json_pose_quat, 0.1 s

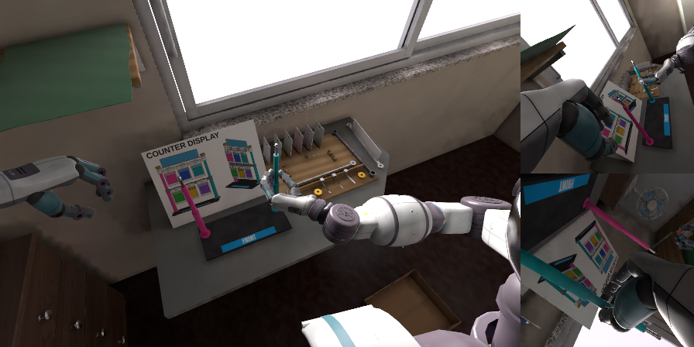R 648 152 208, 100 3 1, -3 100 1, 10, tips 21 42 153, 30 72 155, 5 73 154. L 509 583 419, 15 -16 -98, -68 70 -21, 24, tips 22 -35 154, 30 -80 155, 6 -80 154. Base. Camera 132 279 865, 63 -9 -77, -21 -98 -5
{"right": {"position": [0.648, 0.152, 0.208], "rotation": [0.710, -0.008, 0.704, 0.014], "gripper": 0.010, "thumb": [0.021, 0.042, 0.153], "index": [0.030, 0.072, 0.155], "middle": [0.005, 0.073, 0.154]}, "left": {"position": [0.509, 0.583, 0.419], "rotation": [0.039, -0.372, 0.922, -0.101], "gripper": 0.024, "thumb": [0.022, -0.035, 0.154], "index": [0.030, -0.080, 0.155], "middle": [0.006, -0.080, 0.154]}, "base": [0.000, 0.000, 0.000]}

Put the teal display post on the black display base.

{"right": {"position": [0.648, 0.152, 0.207], "gripper": 0.000, "thumb": [0.025, 0.071, 0.141], "index": [0.029, 0.052, 0.147], "middle": [0.006, 0.064, 0.150]}, "left": {"position": [0.508, 0.583, 0.420]}}
